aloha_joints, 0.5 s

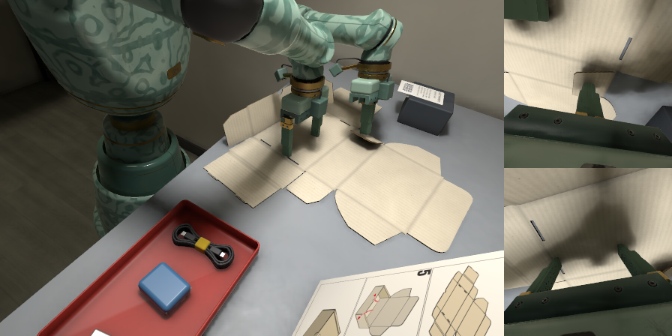R joints 95 7 -115 86 -124 79 -96, 490 -18 836, 16 -7 -98, 39 92 0, 102. L joints 58 6 -38 65 69 -103 40, 623 71 859, 24 -23 -94, 42 90 -11, 0. Torso joints 313. Base. Camera 531 -589 1263, -18 70 -69, 93 35 10
[1.012, 0.099, -0.657, 1.131, 1.196, -1.796, 0.696, 0.00, 1.660, 0.124, -2.005, 1.493, -2.167, 1.386, -1.677, 0.93, 0.313, 0.000, 0.000, 0.000]

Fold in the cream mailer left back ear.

[0.998, 0.085, -0.671, 1.094, 1.161, -1.737, 0.663, 0.00, 1.633, 0.119, -2.014, 1.471, -2.175, 1.363, -1.681, 0.93, 0.312, 0.000, 0.000, 0.000]
